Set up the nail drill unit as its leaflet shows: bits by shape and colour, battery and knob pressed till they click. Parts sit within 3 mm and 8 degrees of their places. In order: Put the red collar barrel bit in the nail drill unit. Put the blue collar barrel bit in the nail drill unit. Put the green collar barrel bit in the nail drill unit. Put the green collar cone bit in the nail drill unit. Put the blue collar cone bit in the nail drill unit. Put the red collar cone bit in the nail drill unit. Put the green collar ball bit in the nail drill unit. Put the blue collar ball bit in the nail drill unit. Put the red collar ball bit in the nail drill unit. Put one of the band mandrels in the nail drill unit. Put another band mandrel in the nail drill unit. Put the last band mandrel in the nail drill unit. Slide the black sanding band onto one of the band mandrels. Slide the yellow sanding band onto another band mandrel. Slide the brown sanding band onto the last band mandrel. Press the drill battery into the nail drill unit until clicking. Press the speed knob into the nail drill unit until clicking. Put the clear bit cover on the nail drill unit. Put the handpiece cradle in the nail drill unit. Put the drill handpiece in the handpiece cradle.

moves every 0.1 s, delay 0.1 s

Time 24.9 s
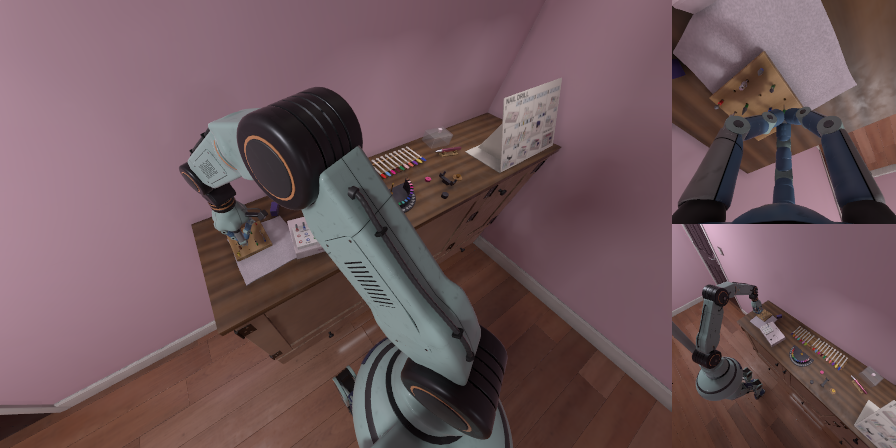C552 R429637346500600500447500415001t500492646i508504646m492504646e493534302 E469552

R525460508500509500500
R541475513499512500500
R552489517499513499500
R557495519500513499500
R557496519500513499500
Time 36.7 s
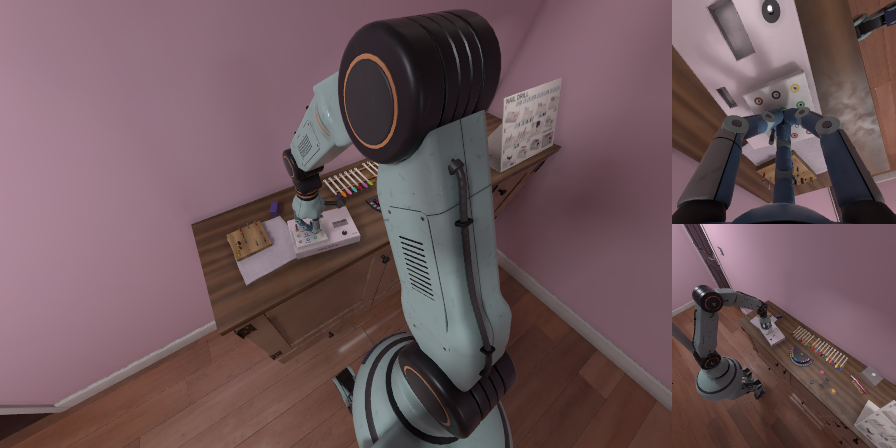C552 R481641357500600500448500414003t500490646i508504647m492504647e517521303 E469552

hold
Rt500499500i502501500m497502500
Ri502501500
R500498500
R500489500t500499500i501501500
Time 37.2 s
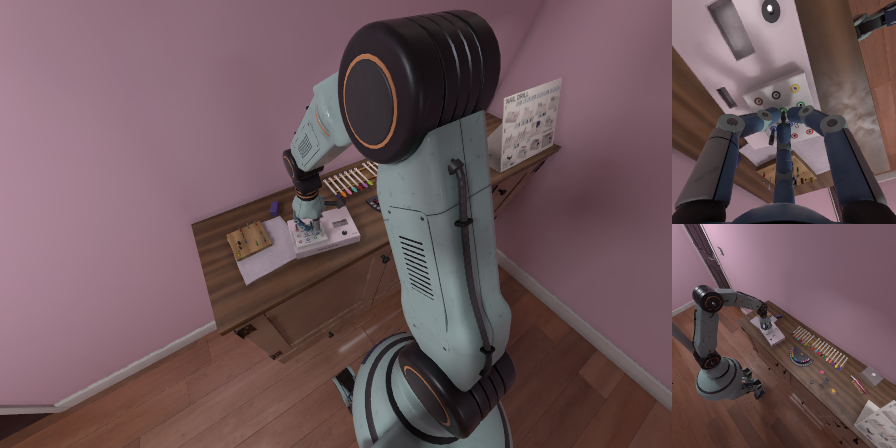C552 R481641357500600500448500414011t500487646i512506647m488507647e517521303 E469552

R497479500
R484475498500499500500
R468478497500498500500
R453488497500497500500
R444499497500497500500
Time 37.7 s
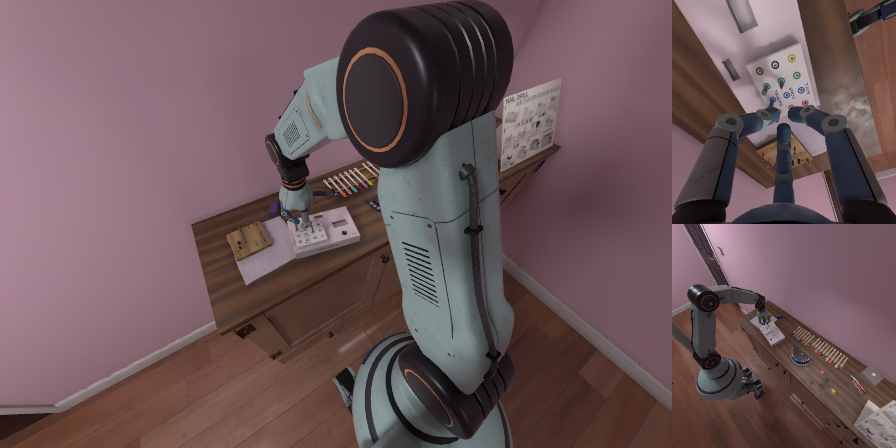C552 R468631356500600501451500413012t500486646i512507647m488507647e515520300 E469552

R440504496499497500500
R442506495499497500500
R454516496500497501500
R469526498501498501500
R485527500500499501500
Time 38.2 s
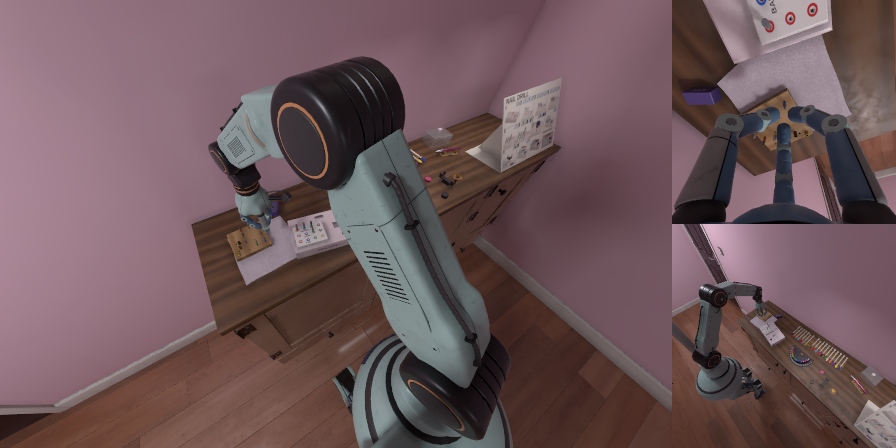C552 R443636354501600500455500411012t500486646i512507647m488507647e501529304 E469552

R495521500500499501500
R500512500
hold
hold
hold
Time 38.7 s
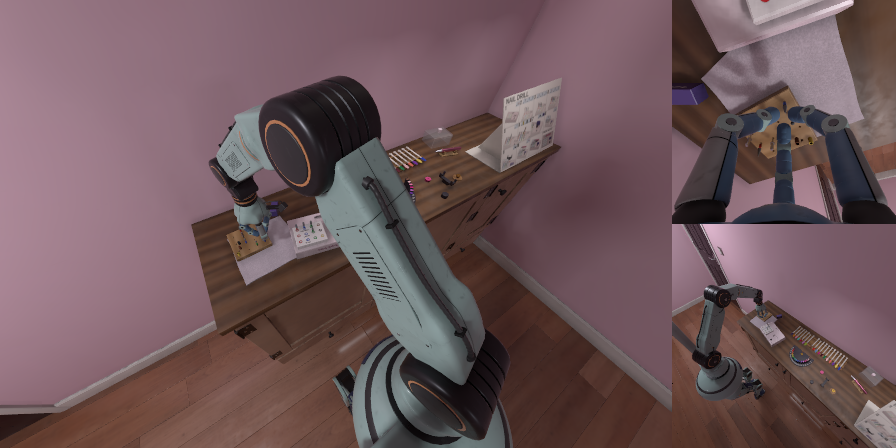C552 R441644354500600500456500410012t500486646i512507647m488507647e497534307 E469552

R500507500
R500514500
R500516500
R500513500
R500508500
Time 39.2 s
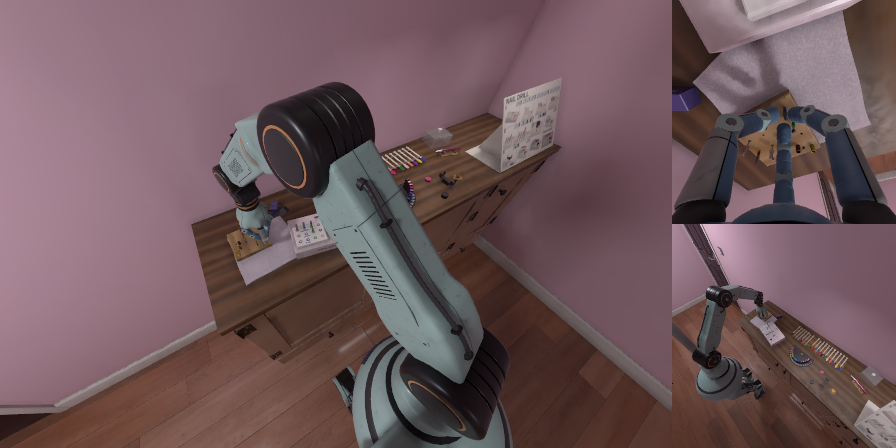C552 R441650354500600500456500410012t500486646i512507647m488507647e495536308 E469552

hold
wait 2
Rt500504500i496498500m505497500
hold
Rt500504501i496498500m505497500
Rt500504501i495497500m505497500
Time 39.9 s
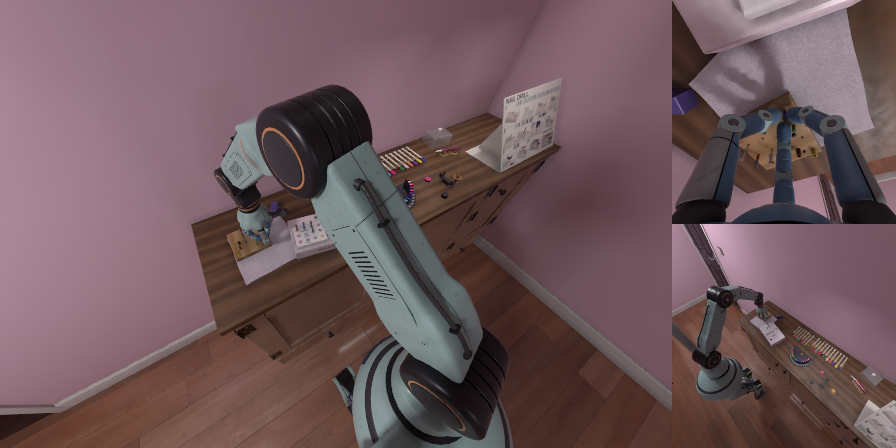C552 R441650354500600500456500410005t500489646i509506647m491505647e495537308 E469552

Rt500505500i495497500m505497499
Rt500502498i497498498m504498497
Rt500505496i493496494m508496494
Rt500508495i489493492m512493492
R500496500t500509495i489494493m511494493
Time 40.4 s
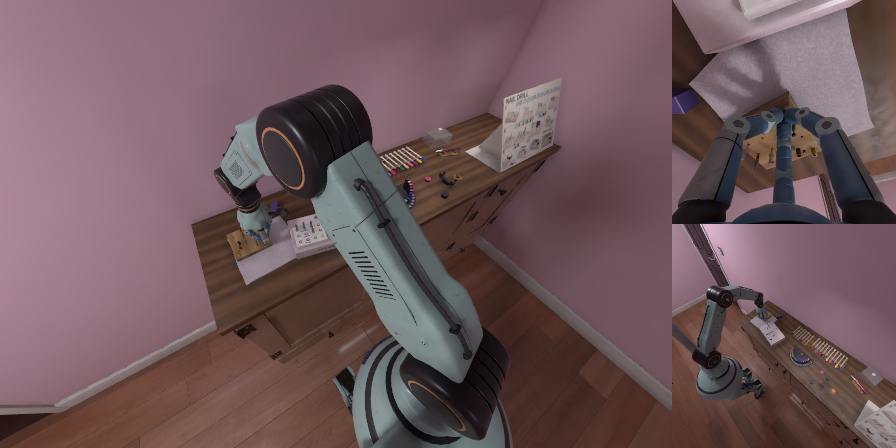C552 R441650354500600500456500410001t500490646i508504646m493504646e495537308 E469552

R500487500
R500476500
R500466500500499500500
R504458500500498500500
R511453500500496500500
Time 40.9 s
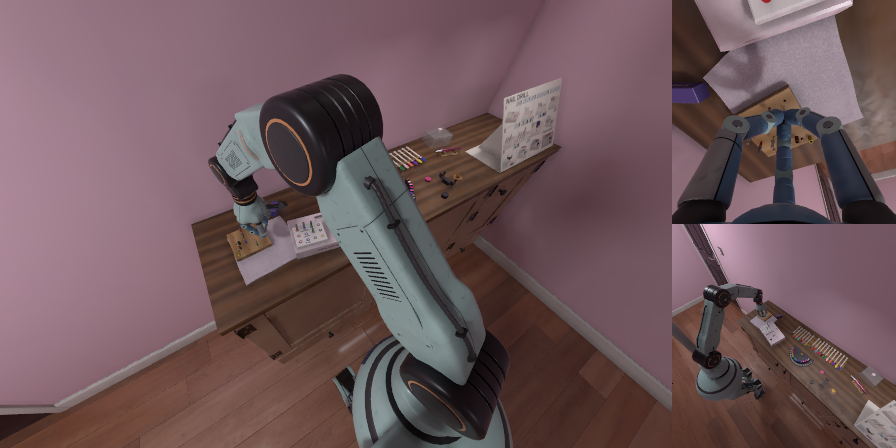C552 R441638354500600500457500410001t500491646i507505646m494504646e499531304 E469552

R525461501500494499500
R543479502499493499500
R555492503499494500500
R558496502500494500500
R551503501500494499500
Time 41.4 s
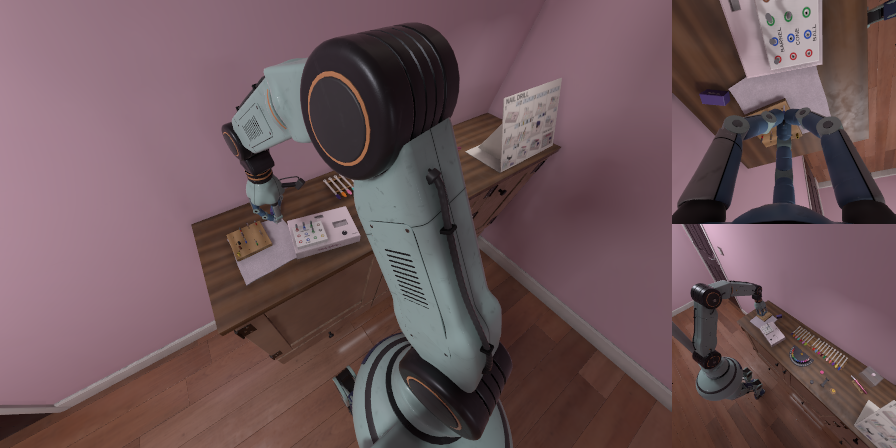C552 R461625355499600500467500406001t500491646i507505646m494504646e515519298 E469552

R539515501500496499500
R524522501500498499500
R509522501
R502516500
R500507500
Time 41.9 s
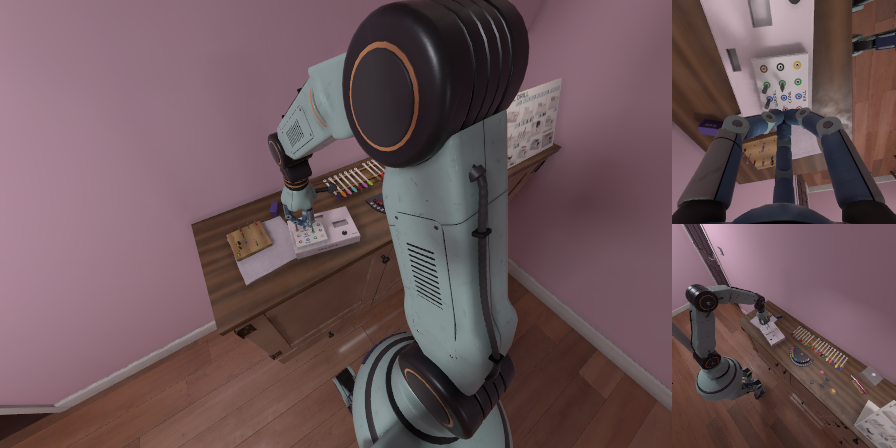C552 R475632355500600500472500404001t500491646i507505646m494504646e518519299 E469552

Ri490493493
hold
hold
R500501500
R500504500
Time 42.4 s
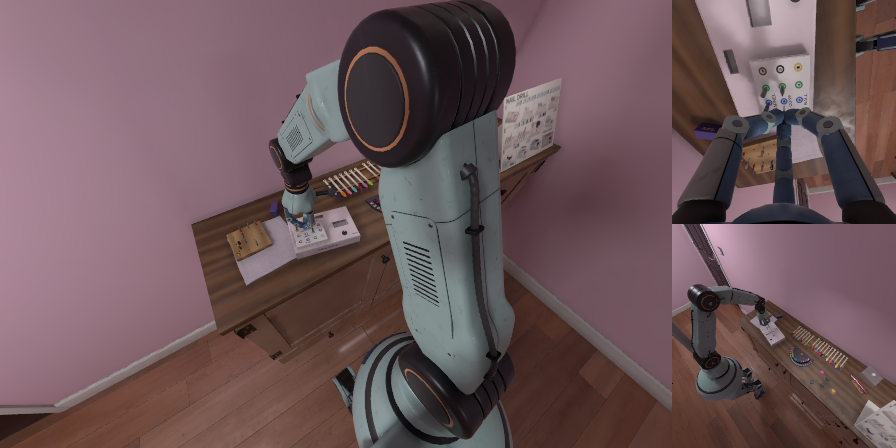C552 R476634356500600500472500404001t500491646i508504646m494504646e517519299 E469552

R499506500
R499506500
R500506500
R500506500
R500505500
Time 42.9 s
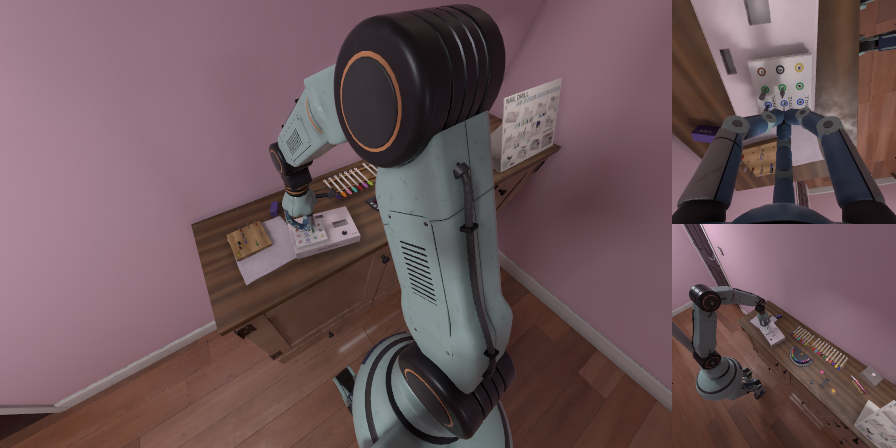C552 R475637356500600500472500404001t500491646i508504646m494504646e516520301 E469552

R500505500
R500505500
R500505500i490493494m509494494
R500505500
R500505500
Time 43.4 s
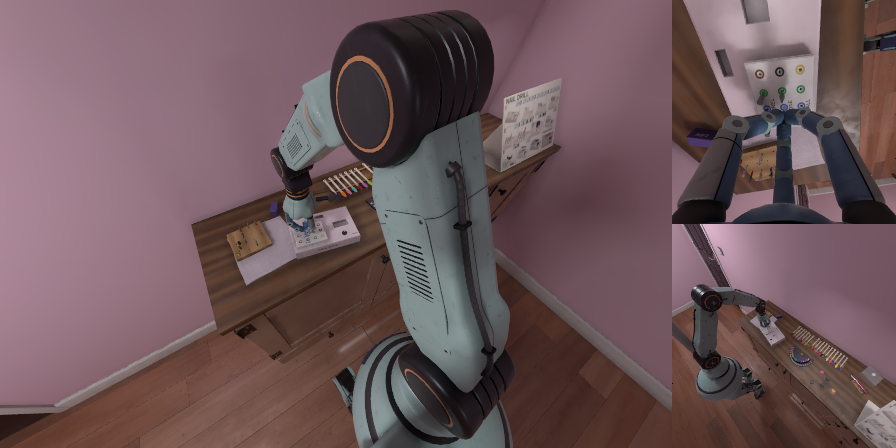C552 R475640355500600500472500404001t500491646i508504646m494503646e515521302 E469552

R500505500
R500504500
hold
hold
hold
Rt500504498i495496497m505497497
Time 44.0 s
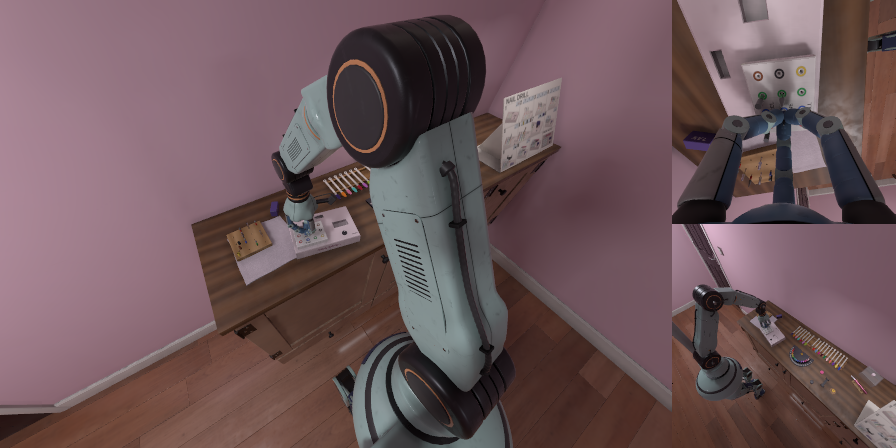C552 R475642355500600500472500404001t500491646i508504646m494503646e515522303 E469552

Rt500499500i499500500m501500500
Rt500498500i502501500m498501500
Rt500496500i503502500m497502500
hold
Rt500498500i502501500
Rm497502500
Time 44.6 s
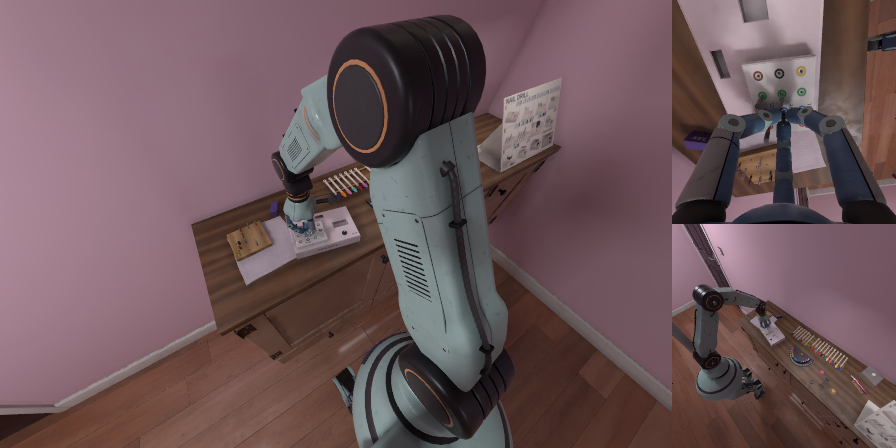C552 R475642355500600500472500404008t500487646i511506646m491505646e515522303 E469552

Ri501501500
R500495500
R500486500
R494478501500499500500
R483474503500497500500
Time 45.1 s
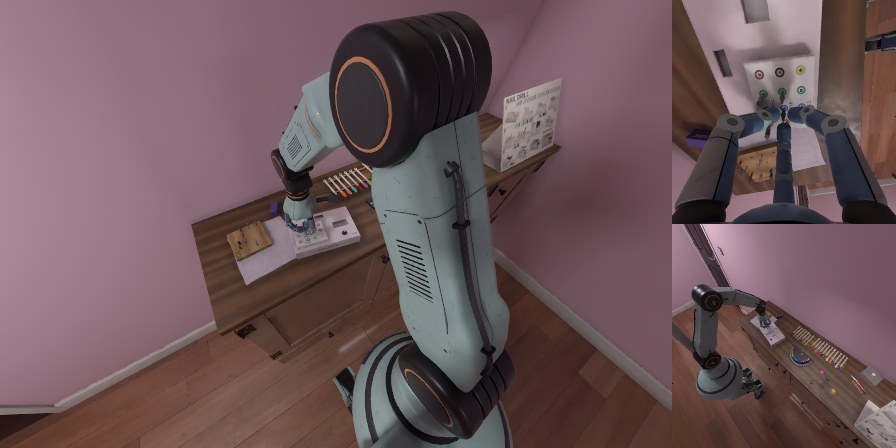C552 R475638356500600500472500404011t500486646i512507646m488507646e516520301 E469552

R468479505500494500500
R454492507500491500500
R446500508500489500500
R444503508500488500500
R446502508500487500500
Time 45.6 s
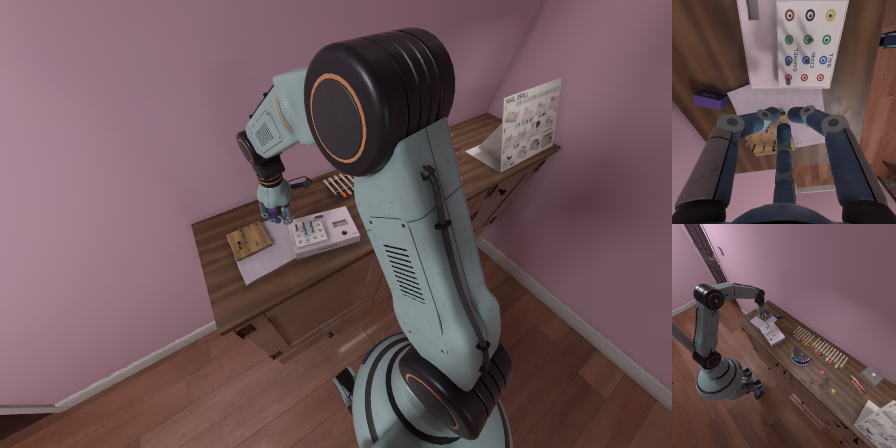C552 R453631358501600500487501401011t500486646i512507646m488507646e505527304 E469552

R445502508500487501500
R445503509500488501500
R446505509500489501500
R454511507500490501500
R469522505500493501500
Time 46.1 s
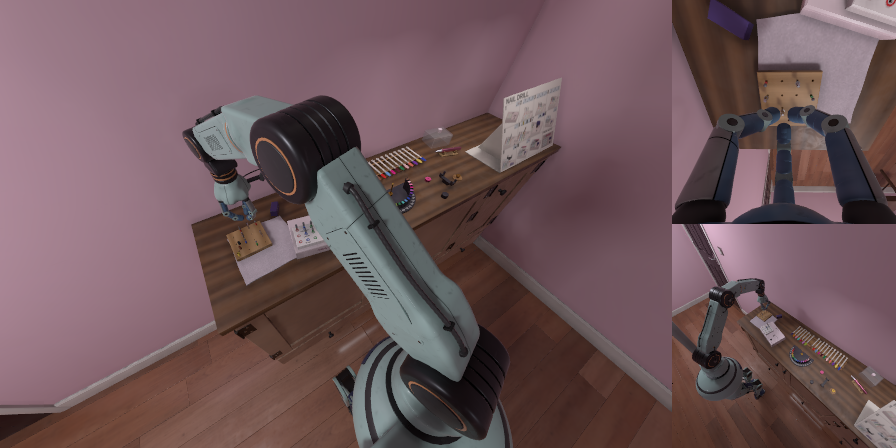C552 R424633363501600500509500400011t500486646i512507646m488507646e487546311 E469552

R484527503500496501500
R494524501500498501500
R499515500
R500507500
hold
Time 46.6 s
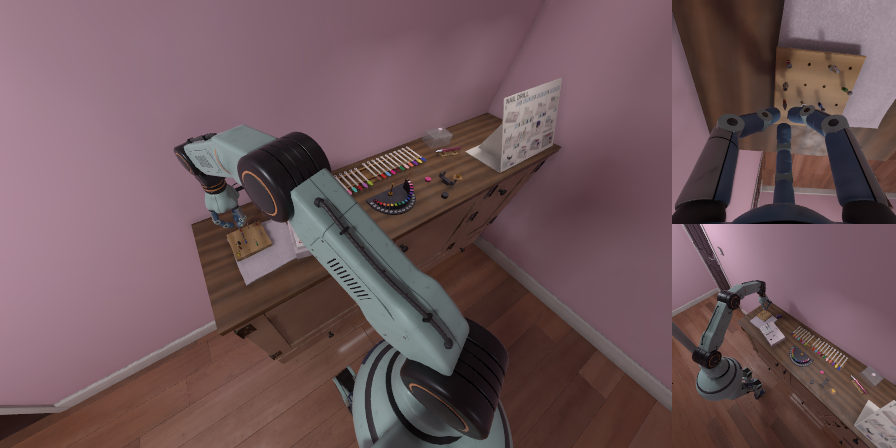C552 R417644363500600499515499401011t500486646i512507646m488507646e483554313 E469552

hold
hold
R501506500
R501513501
R501515501
R500513500
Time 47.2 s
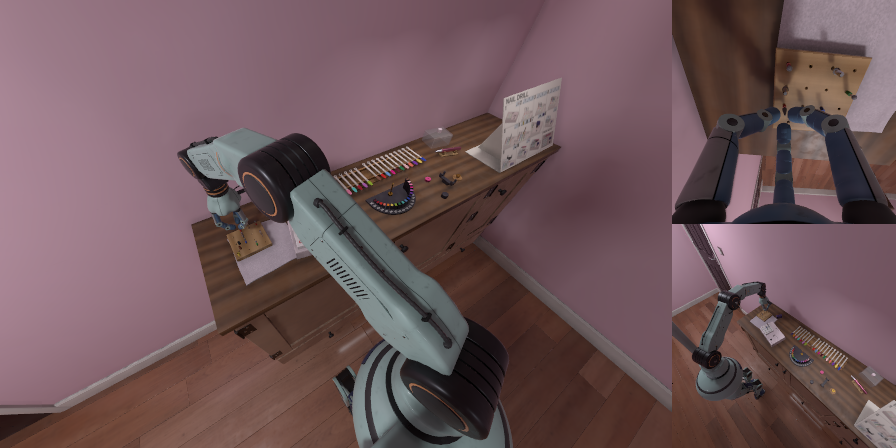C552 R418647364500600500515500401011t500486646i512507646m488507646e482554314 E469552

R500508500
hold
hold
Rt500504500i496498500m504498500
hold
Rt500504500i496498500m504498500
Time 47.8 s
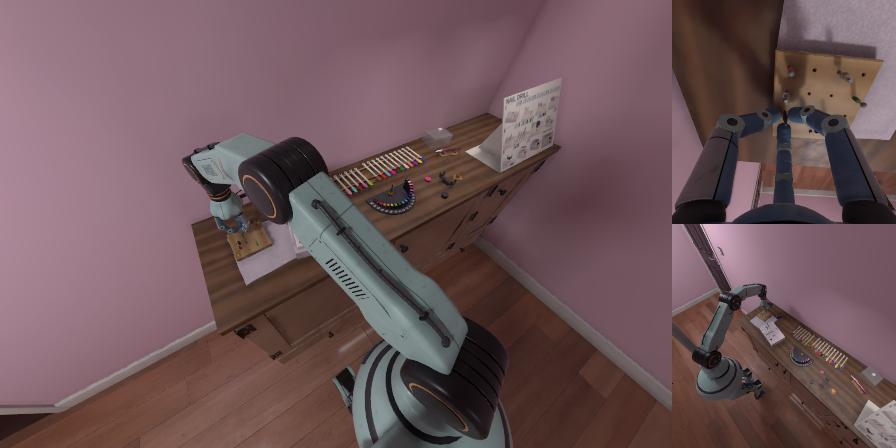C552 R418650364500600500515500401010t500487646i511507646m488507646e482556314 E469552

Rt500504500i496497500m504498500
Rt500505500i496497500m504498500
Rt500501499i498498498m503498498
Rt500504497i493496495m507496495
Rt500507495i489494492m510494492
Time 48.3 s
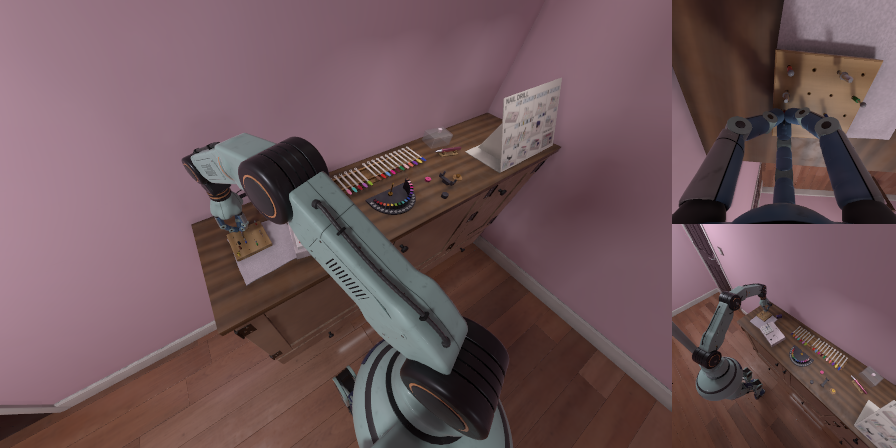C552 R418650364500600500515500401002t500491647i508505647m492505647e482556314 E469552

R500499500t500508495
R500491500m510495494
R500481500t500507496i491495494
R500468500500502500500
R502458499500506500500
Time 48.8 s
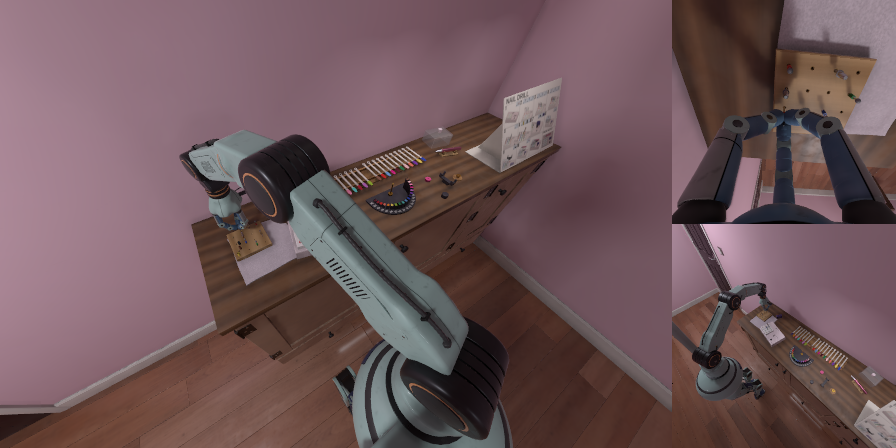C552 R418645364500600500515500401000t500492646i507504646m493504646e483553313 E469552

R511454497500511500500
R524457495500516500500
R541473492500521500500
R554489489500523500500
R560497487499524499500
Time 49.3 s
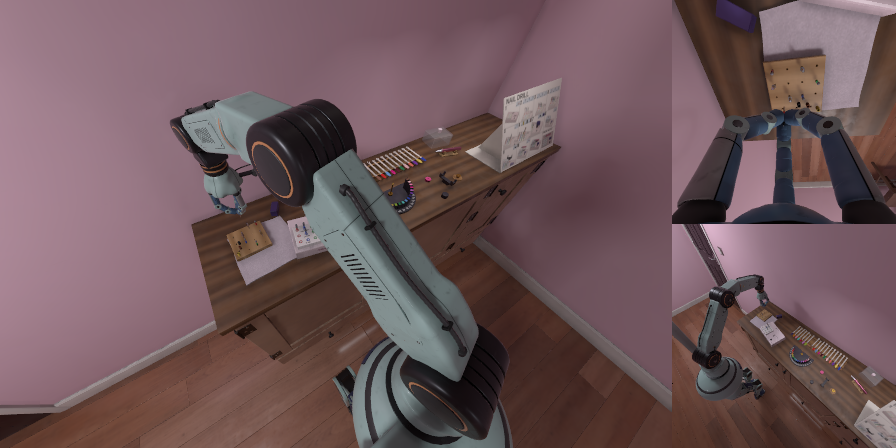C552 R428626362499600500491500400000t500492646i507504645m493504646e493538308 E469552

R561498487499524499500
R559498488500523499500
R558499488500521499500
R548508490499516499500
R536518492499511499500
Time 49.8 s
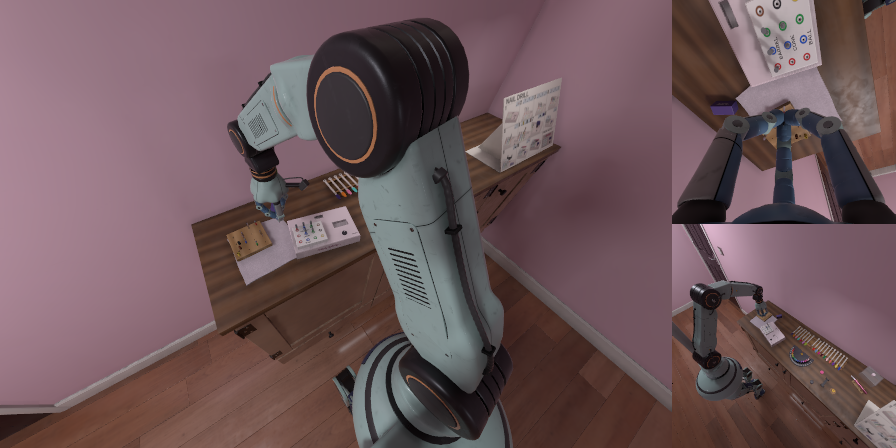C552 R463625355499600501447500415000t500492646i507504645m493504646e515519298 E469552

R519523496500506499500
R505520500
R500512501
R500504500
hold
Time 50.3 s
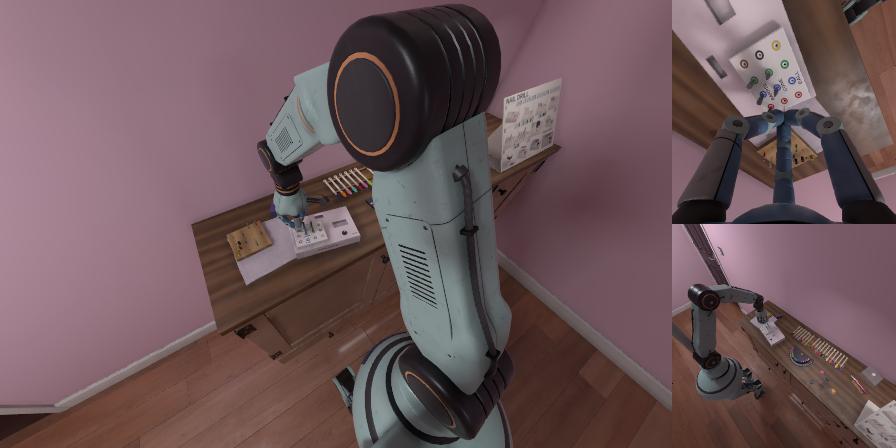C552 R470634354500600500441500419000t500492646i507504645m493504646e515520299 E469552

hold
R499501500
R500503500
R500505500
R501505500
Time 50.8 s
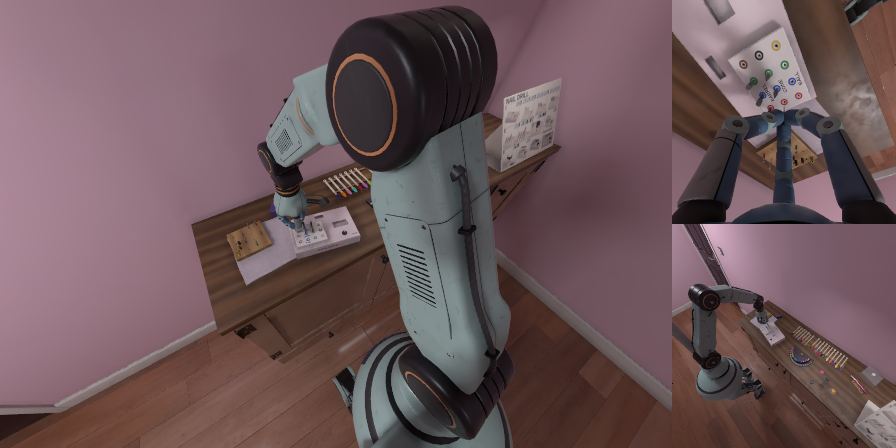C552 R470635354500600500441500419000t500492646i507504645m493504646e515520299 E469552

R500505500
R500506500
R500506500
R500505501
R500505501
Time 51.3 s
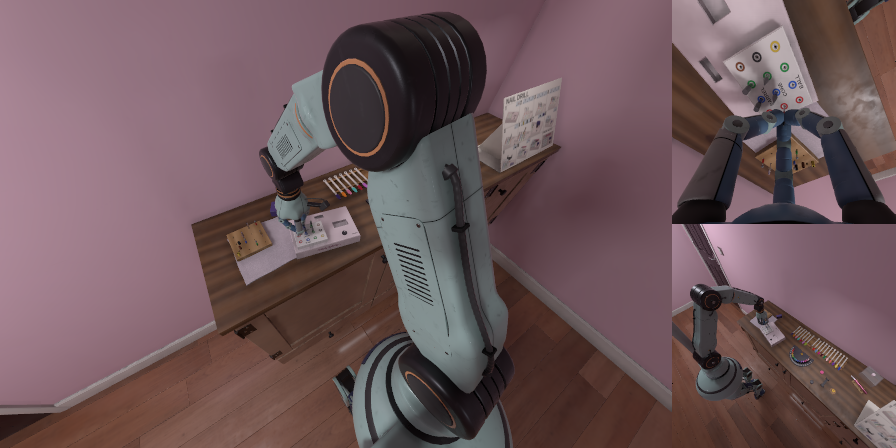C552 R470638354500600500441500419000t500492646i507504645m493504646e514521301 E469552

R500505500
R500505499
R499505499
R499505500
R500505500
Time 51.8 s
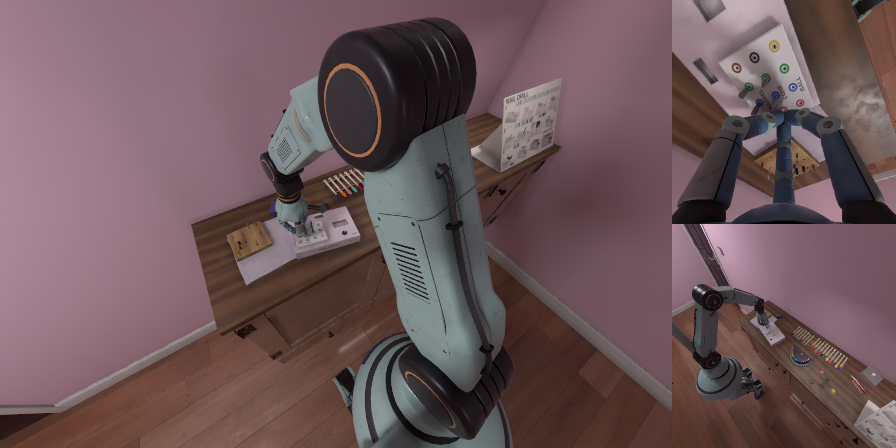C552 R470641353500600500441500419000t500492646i507504645m493504646e513522302 E469552

hold
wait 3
Rt500504499i496497498m505497498
Rt500500501i499500500m501500500
Rt500498500i502501500m498501500
Rt500497499i503501499m498502499
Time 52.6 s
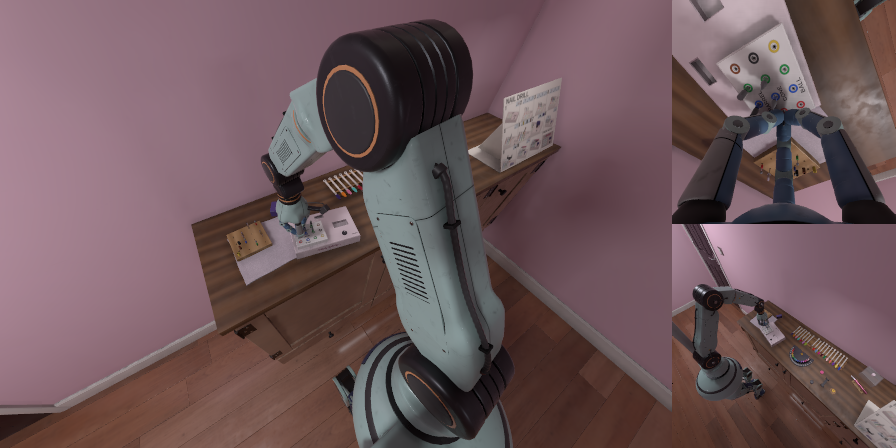C552 R470641353500600501441500419002t500491647i508505646m492504646e513522302 E469552

Ri502501499
Ri501501500m499501500
R500495500i501501501m498501501
R500485500t500498501i502501501
R493477500500498500500m498501501
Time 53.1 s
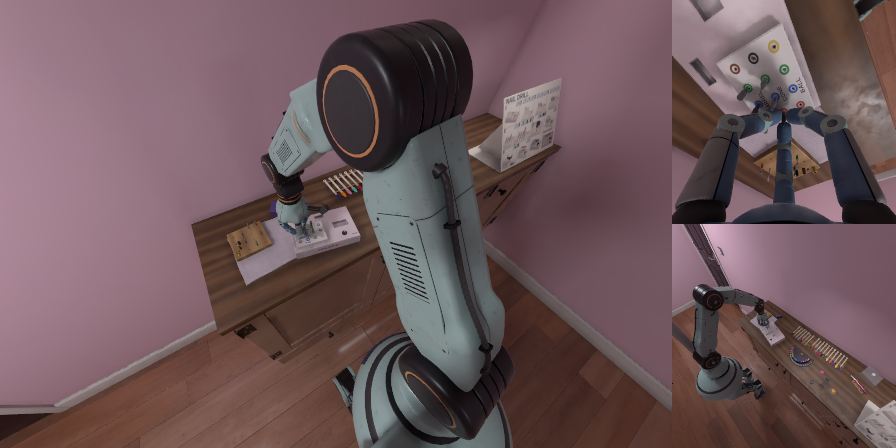C552 R470640353500600500441500419007t500488645i510506646m490506646e514521301 E469552

R480475498500495500500
R465481497500491500500
R452493496500488500500
R444502496499486500500i501500500
R443506496499485500500
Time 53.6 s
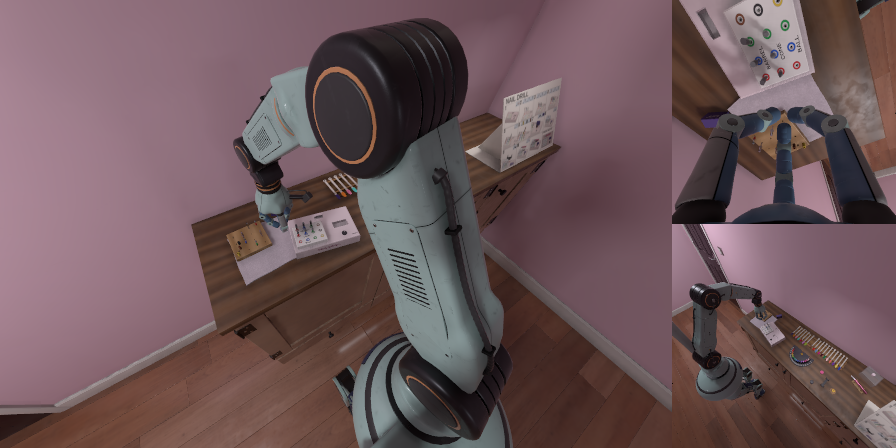C552 R453631352500600501454501411010t500487646i511507646m488507646e505525301 E469552

R453514496500486501500
R469526497500490501500
R485530499500494501500
R495525501500497501500
R500516500
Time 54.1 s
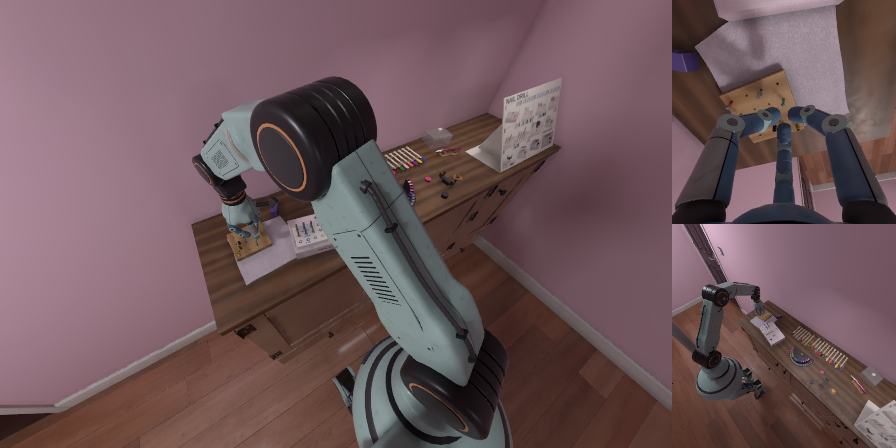C552 R435642350500600500472500404011t500487646i512507646m488507646e494535305 E469552

hold
R501501500501499500500
hold
R500500500500500500500
R499504500
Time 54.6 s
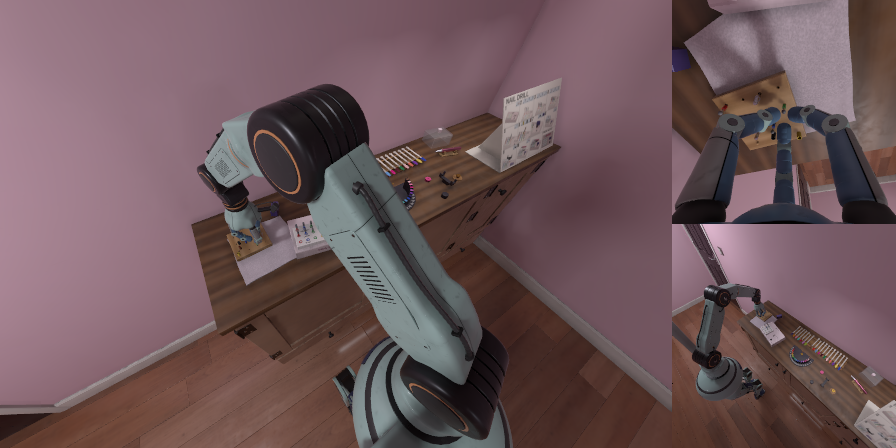C552 R435645350500600500473500404011t500487646i512507646m488507646e494535305 E469552

R499510499
R500514499
R500515500
R500511500
R500505500
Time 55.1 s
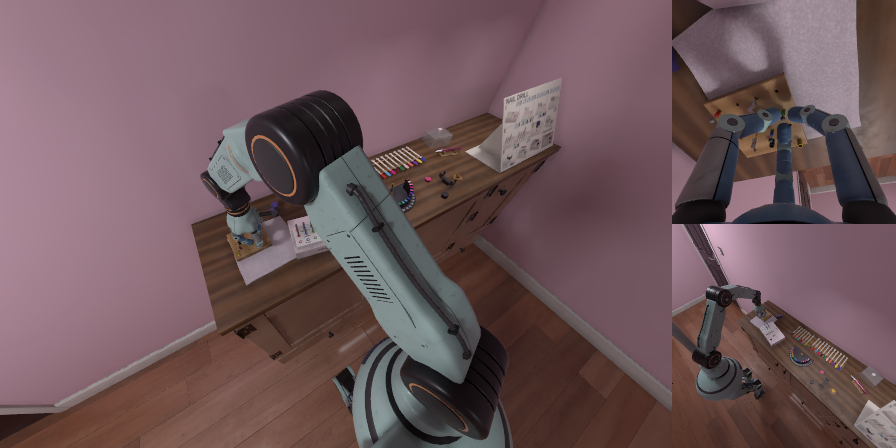C552 R435650350500600500472500404011t500487646i512507646m488507646e492538307 E469552

hold
hold
hold
Rt500504500i496498500m504497500
hold
Rt500504500m504497500
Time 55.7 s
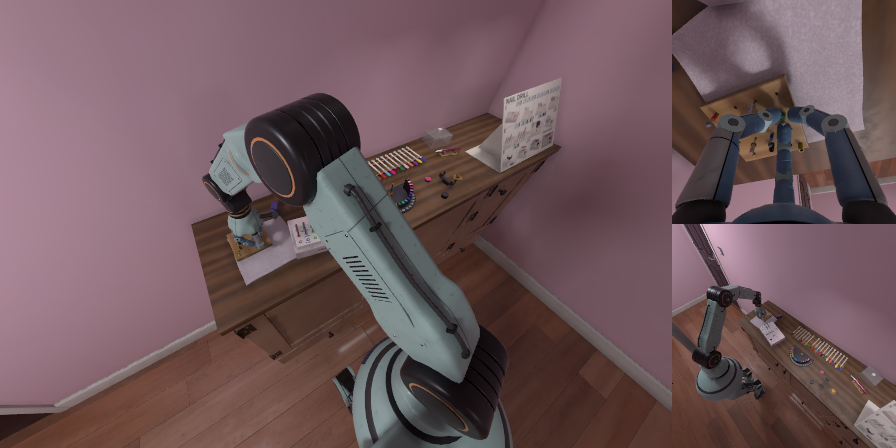C552 R435652350500600500472500404008t500488646i511506646m490506647e491538307 E469552

Rt500504500i496498500m505497500
Rt500504500i496498500m505498500
Rt500505500i496498500m504498500
Rt500502498i497498497m504498497
Rt500505497i492495495m508495494
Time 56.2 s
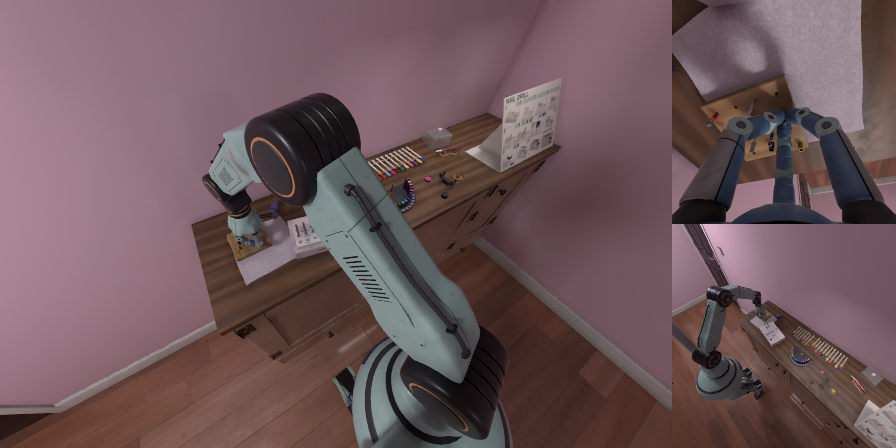C552 R435651350500600500472500404000t500493647i508505648m493504648e492538307 E469552

Rt500507495i489493492m512493491
Rm511494493
R500495500i490495494m510495494
R500487500
R500476500
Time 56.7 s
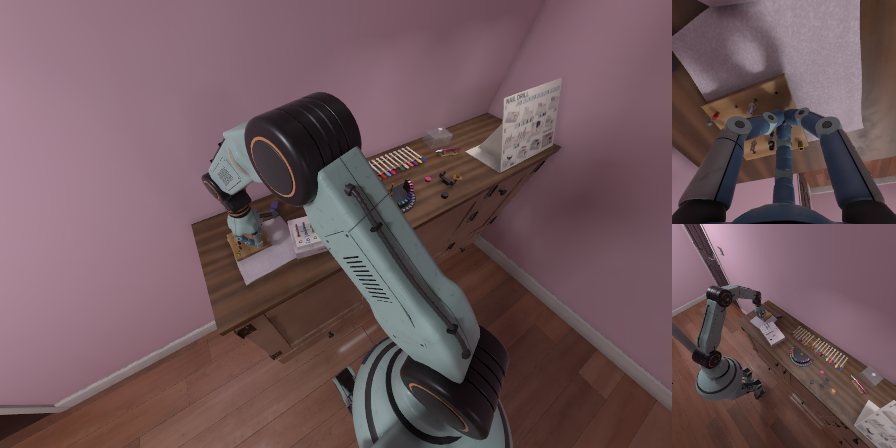C552 R435649350500600500472500404000t500493646i507504646m495503646e492537306 E469552

R500465500500501500500
R504456500500503500500
R510451500500505500500
R525460501500506500500
R543480502500507500500
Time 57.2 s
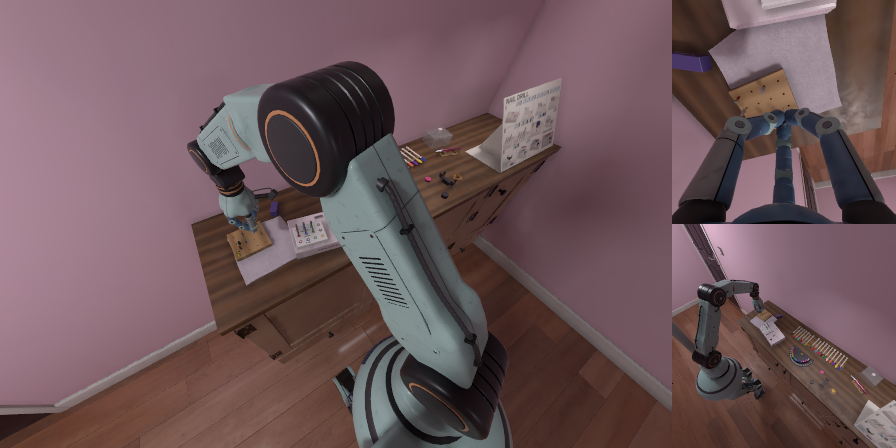C552 R440627350500600501466500406000t500493646i507504646m495503646e502527301 E469552

R556494502499508500500
R559498502499508499500
R559499502500508499500
R558500502500508499500
R552505502500506499500
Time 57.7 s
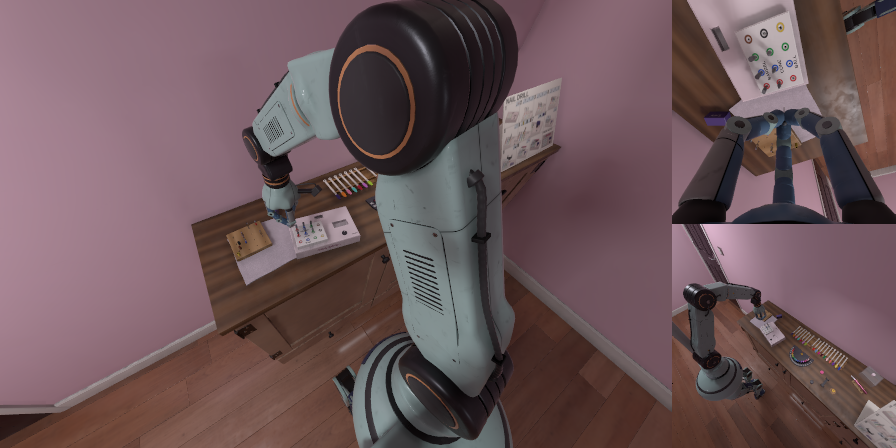C552 R472626352499600500452500412000t500493646i507504646m495503646e519516295 E469552

R540515501500504499500
R524522501500503499500
R509523501i491494494
R502517500
hold
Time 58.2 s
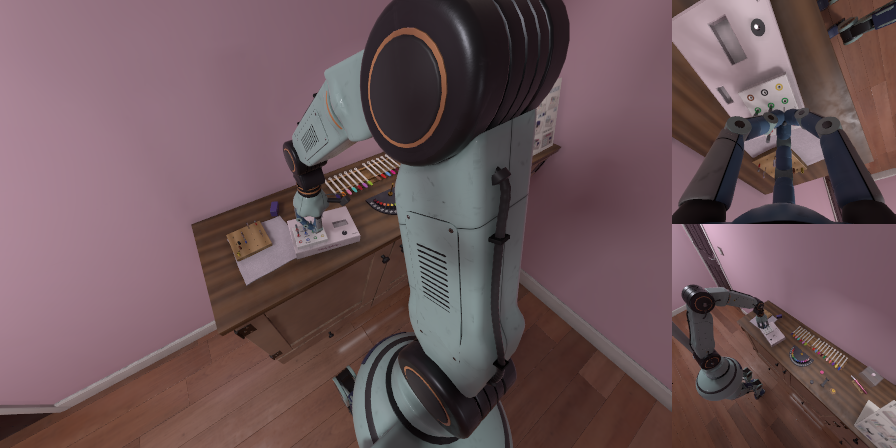C552 R483635352500600500448500415000t500493646i507504646m495503646e522516296 E469552

hold
hold
R499502500
R499504500
R499505500
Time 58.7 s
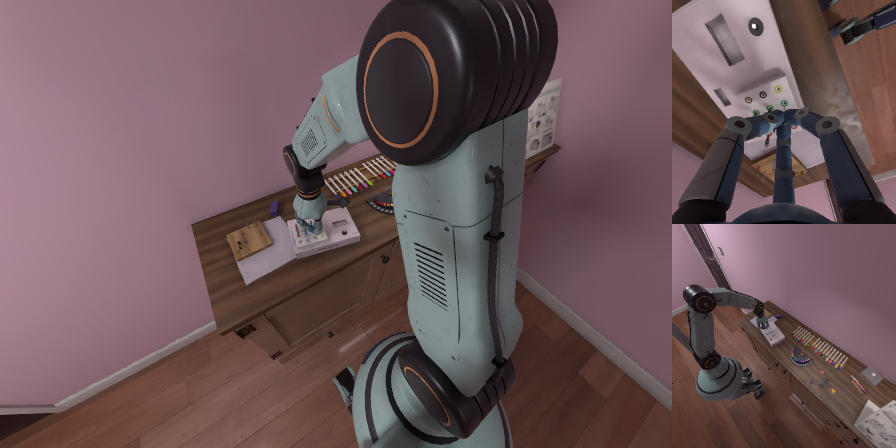C552 R483636352500600500448500414000t500493646i507504646m495503646e521517297 E469552

R499505500
R499506500
R500506500
R500505500
R500505501
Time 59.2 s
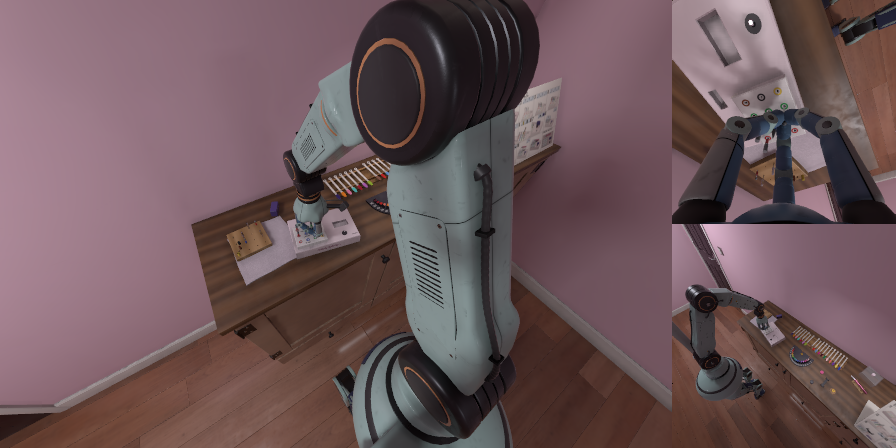C552 R483639352500600500448500414000t500493646i507504646m495503646e520518299 E469552

R500505500
R500505500
R500505500
R500505500
R500504500
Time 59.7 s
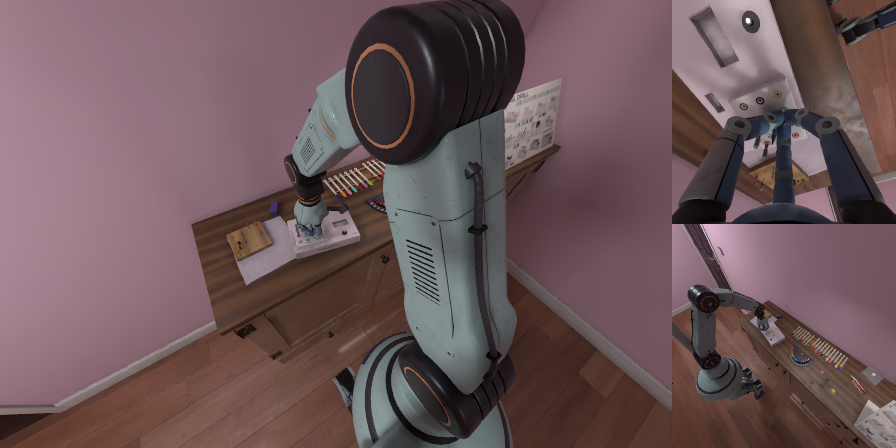C552 R483642352500600500448500414000t500493646i507504646m495503646e519519300 E469552

R500503500
hold
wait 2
Rt500504498i495497497m505498497
Rt500501500i499500500m501500500
Rt500498500i502501500m498501500
